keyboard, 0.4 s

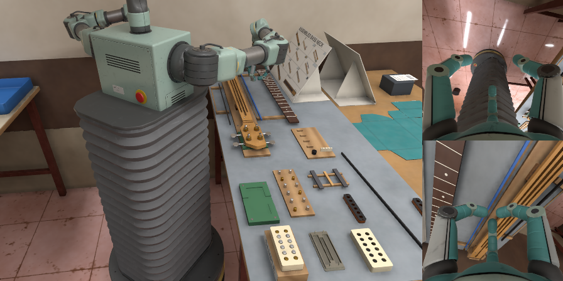R 199 599 1449, -4 100 0, -100 -4 -5, 16, tips 0 -18 133, 13 8 132, -14 8 132. L -329 524 1522, 1 100 -1, 71 0 71, 80, tips 0 48 147, 42 -24 146, -41 -24 146. Base. Camera 709, -1 55 84, 100 2 0

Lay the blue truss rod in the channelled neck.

R> r1 s1 L> a1 r1 s1 x1 B 47 37 2.4
